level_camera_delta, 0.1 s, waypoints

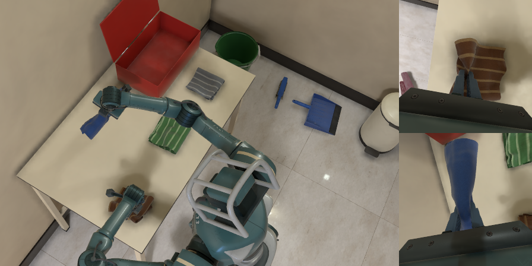R -255 1506 885, -20 94 28, 83 32 -45, 20. L -166 1706 552, -18 98 4, 49 5 87, 8. Base. Camera 1758, 6 88 47, 100 -7 0

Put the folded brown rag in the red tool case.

R500499499500499500491 L499500497502500499520 B500500500
